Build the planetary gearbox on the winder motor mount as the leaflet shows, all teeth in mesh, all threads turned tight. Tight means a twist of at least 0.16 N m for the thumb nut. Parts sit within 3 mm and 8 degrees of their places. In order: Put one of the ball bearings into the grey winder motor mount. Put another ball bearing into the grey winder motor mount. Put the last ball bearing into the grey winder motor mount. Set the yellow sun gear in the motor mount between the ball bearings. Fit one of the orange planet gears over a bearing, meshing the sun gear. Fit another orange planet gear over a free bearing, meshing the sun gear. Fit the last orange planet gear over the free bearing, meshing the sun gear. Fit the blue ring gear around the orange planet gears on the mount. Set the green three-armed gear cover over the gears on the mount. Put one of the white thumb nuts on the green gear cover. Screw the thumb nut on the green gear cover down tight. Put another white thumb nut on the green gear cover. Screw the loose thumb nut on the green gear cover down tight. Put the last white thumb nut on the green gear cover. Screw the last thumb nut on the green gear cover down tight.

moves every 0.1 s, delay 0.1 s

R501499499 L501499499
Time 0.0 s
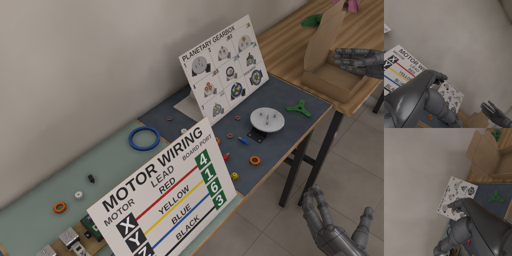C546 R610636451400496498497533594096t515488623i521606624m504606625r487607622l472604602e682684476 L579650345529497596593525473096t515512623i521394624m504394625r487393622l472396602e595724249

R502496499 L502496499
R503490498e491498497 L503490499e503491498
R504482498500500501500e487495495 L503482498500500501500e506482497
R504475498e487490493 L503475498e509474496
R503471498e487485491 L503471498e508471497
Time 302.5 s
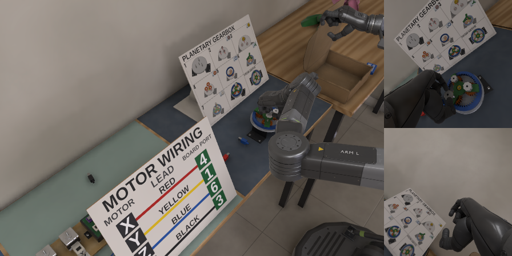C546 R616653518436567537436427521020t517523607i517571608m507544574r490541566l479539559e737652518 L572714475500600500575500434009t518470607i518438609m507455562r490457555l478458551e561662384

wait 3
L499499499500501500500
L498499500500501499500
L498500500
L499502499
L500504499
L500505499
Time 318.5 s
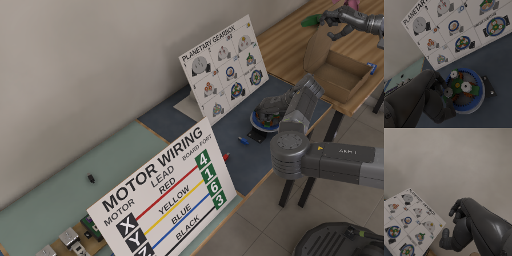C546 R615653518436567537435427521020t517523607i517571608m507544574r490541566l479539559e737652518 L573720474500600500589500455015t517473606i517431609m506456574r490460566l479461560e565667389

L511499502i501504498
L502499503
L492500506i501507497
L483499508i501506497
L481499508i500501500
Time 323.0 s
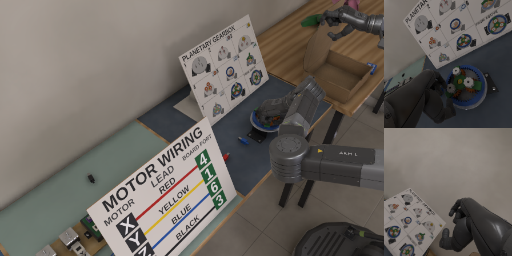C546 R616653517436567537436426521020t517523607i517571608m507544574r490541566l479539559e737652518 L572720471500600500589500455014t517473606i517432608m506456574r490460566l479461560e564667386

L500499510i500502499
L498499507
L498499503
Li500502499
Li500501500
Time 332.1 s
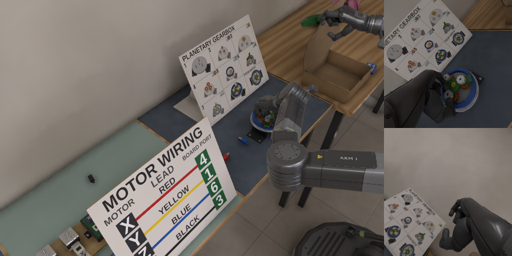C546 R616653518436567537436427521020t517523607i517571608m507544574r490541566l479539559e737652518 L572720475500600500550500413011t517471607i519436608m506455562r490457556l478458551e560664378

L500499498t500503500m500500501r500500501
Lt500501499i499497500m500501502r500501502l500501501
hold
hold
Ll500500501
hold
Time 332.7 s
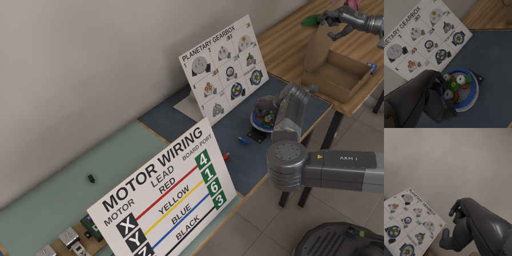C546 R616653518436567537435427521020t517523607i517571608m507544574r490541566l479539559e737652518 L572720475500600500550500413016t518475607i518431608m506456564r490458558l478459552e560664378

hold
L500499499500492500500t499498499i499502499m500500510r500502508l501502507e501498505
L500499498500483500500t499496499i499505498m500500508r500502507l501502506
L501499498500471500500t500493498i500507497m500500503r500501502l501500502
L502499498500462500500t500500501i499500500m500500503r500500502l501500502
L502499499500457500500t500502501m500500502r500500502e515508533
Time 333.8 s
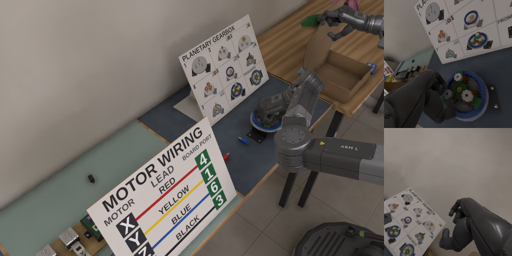C546 R616653518436567537435427521020t517523607i517571608m507544574r490541566l479539559e737652518 L572720475500600500599500486014t517474607i517432608m506457574r490460566l479461560e569669395

hold
hold
hold
L499499499t501497500i501503500
Lt501495500i501506500
hold
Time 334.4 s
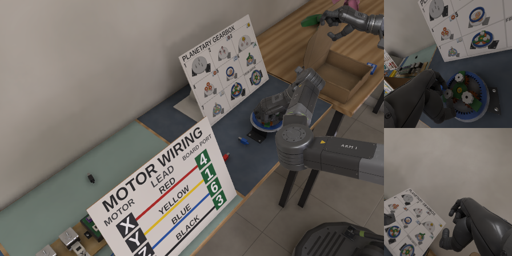C546 R616653518436567537435427521020t517523607i517571608m507544574r490541566l479539559e737652518 L572720475500600499599500489014t517473607i517433608m506457574r490460566l479461560e570669397

Lt500498500i500506500
Lt500498498i501504497r500500499l500500499
Lt501489495i502512493m500500497r500500497l500500498
Lt502481490i504518488l501500497
Lt502480490i504519488m500500497r500500497
Lt503478489i505521487m500500497r500500497l501499497
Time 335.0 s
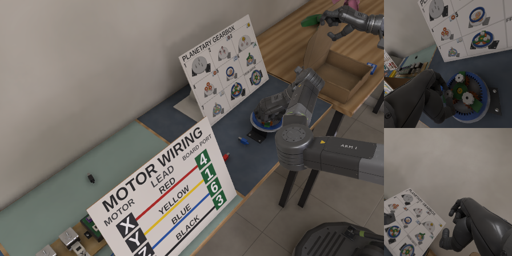C546 R616653518436567537435427521020t517523607i517571608m507544574r490541566l479539559e737652518 L572720475500600499599500489009t518470606i518437608m506456571r490460563l479461557e570669397

Lm500500497r500500497
L501499499500502500500m500500497r500500497l500500498
L500499499501513500500t502479488i505522486m500500497r500500497l500500498e493495492
L500500499501526500500
L500499499501535500500m500500497r500499497l500499498
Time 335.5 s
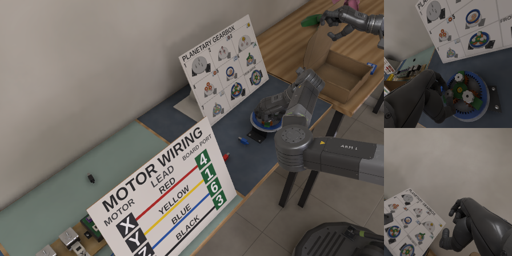C546 R616653518436567537435427521020t517523607i517571608m507544574r490541566l479539559e737652518 L572720475500600500598500479008t519470607i518437609m507456567r490460559l479460554e569668396

L500499500500537500500
L500499500500537500500e486491473
L501499501501536500500m500499498r499499499l500499499
L501499500501533500500
L501499500501528500500
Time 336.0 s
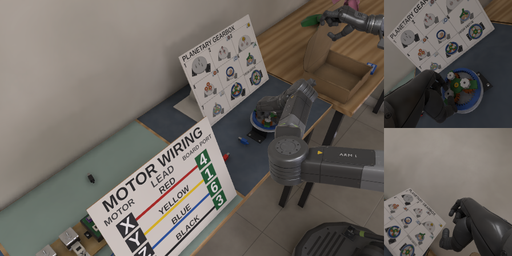C546 R615653518436567537435427521020t517523607i517571608m507544574r490541566l479539559e737652518 L571720475500600500569500428008t522469607i518437609m507456564r490458557l478459552e562665383

L501499500500519500500t497480489r500498499
L501499500500510500500
hold
L501499500500502500500
L501499500500502500500t496480488l500500499
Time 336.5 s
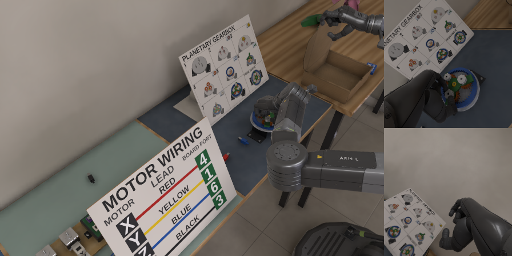C546 R615653518436567537435427521020t517523607i517571608m507544574r490541566l479539559e737652518 L571720475500600500552500414008t522469607i518437609m507455563r490457556l478458551e560664378

L501499500500502500500
hold
L501499499500500500500
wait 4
Lt497488494i503513493
Lt499499500i500502500
Lt500501500i500499500
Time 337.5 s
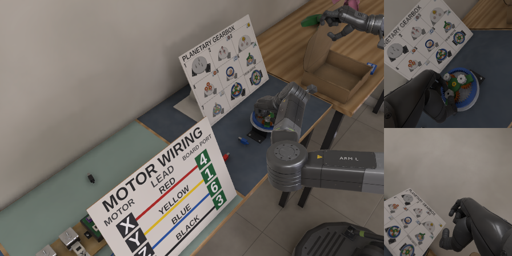C546 R615653518436567537435427521020t517523607i517571608m507544574r490541566l479539559e737652518 L571720475500600499551499414008t522469607i518437609m507455563r490456556l478458551e560663378

Lt500502500i500498500
Lt500503500i500498499
Lt500503500i500498500
Lt498504500i499495499m500501504r500501502l500501501
Lt497503499m500500506r500502506l501502505
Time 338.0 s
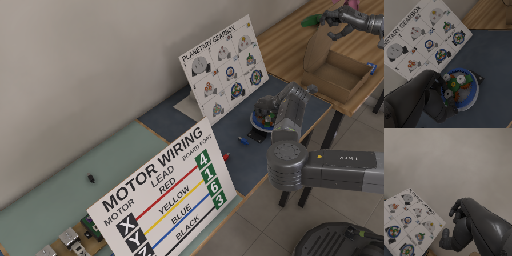C546 R616653518436567537436427521020t517523607i517571608m507544574r490541566l479539559e737652518 L572720475500600499550499414012t522472607i517435609m507455563r490456556l478458551e560663378

Lt497502500i500498499m500500507r500502504l501501504
Lt497501500m500500506r500502506l500500505
Lt498500500m500501505r500501505l500501504
Lr500501505l501501504
Lm500500502r500500502
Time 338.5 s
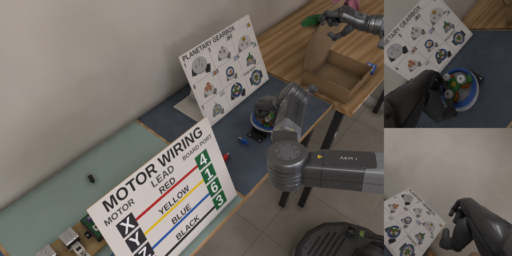C546 R616653518436567537435427521020t517523607i517571608m507544574r490541566l479539559e737652518 L571720475500600499550499414016t518475607i517431608m507456572r490460563l478460557e560664378

Lr500500501
Ll500500501
Lt499502500i499498500
hold
Li500498500
Lt500501500
hold
L500496499
L500493499
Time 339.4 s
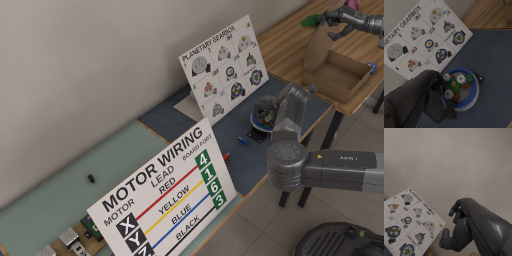C546 R616653518436567537435427521020t517523607i517571608m507544574r490541566l479539559e737652518 L571720475500600499550499414019t517477606i517429608m507456574r490460566l478461560e560663378

L500485499
L500477499
L500464499
L500455498
L498450495502500502500e495475495
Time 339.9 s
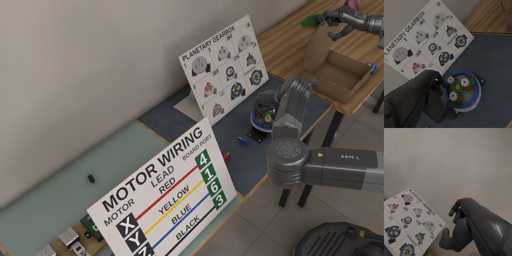C546 R616653518436567537435427521020t517523607i517571608m507544574r490541566l479539559e737652518 L571712475500600499550499414019t517477606i517429608m507456574r490460566l478461560e559660378

L496450491505500503500e494476488
L491453485508500506500e493480477
L487457479511500508500e493487468
L484461475514501511500e494491460
L483464473516501512500
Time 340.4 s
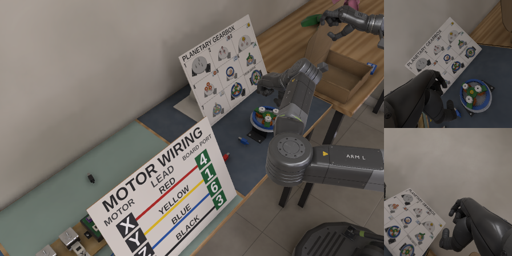C546 R616653518435567537436426521020t517523607i517571608m507544574r490541566l479539559e737652518 L568689471493599509550511414019t517477606i517429608m507456574r490460566l478461560e556650370

L482465472516501512500
L482465472516501512500
L482465473516501512500
L482465473517501512500
L482466472517501512500
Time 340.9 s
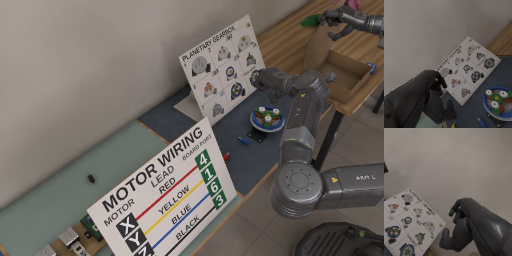C546 R615653518436567537435427521020t517523607i517571608m507544574r490541566l479539559e737652518 L559672459474590534543543421019t517477606i517429608m507456574r490460566l478461560e556649348

L482466472516501512500
L483468475515501511500
L485473479513501509500
L489480485510501507500
L493486489506500505500
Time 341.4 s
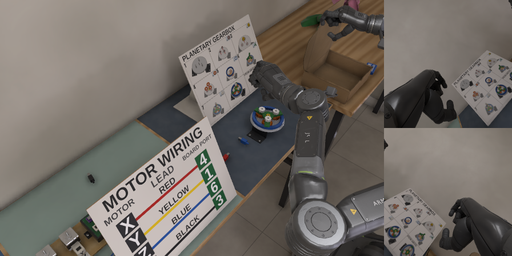C546 R616653517436567537435427521020t517523607i517571608m507544574r490541566l479539559e737652518 L550656448459572556531569434019t517477606i517429608m507456574r490460566l479461560e561650327

L496493495503500503500
L499497498
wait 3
L500499500
hold
L500499501
hold
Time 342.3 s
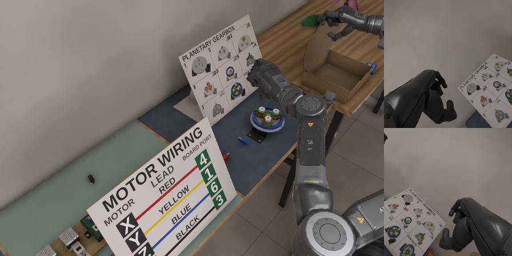C546 R616653517436567537435427521020t517523607i517571608m507544574r490541566l479539559e737652518 L548653445456567560528574438019t517477606i517429608m507456574r490460566l479461560e563650323

hold
hold
hold
hold
hold
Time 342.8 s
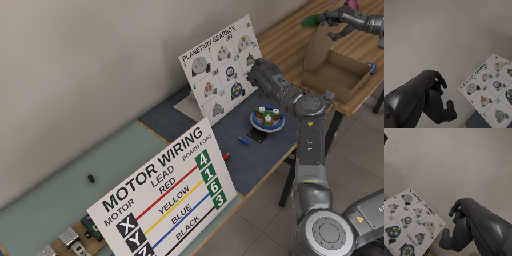C546 R615653517436567537435427521020t517523607i517571608m507544574r490541566l479539559e737652518 L548653445456567560528574438019t517477606i517429608m507456574r490460566l479461560e563650324

hold
hold
hold
hold
hold
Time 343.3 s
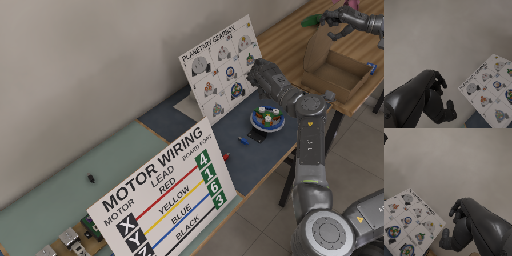C546 R615653517436567537435427521020t517523607i517571608m507544574r490541566l479539559e737652518 L548653445456567560528574438019t517477606i517429608m507456574r490460566l478461560e563650324

done
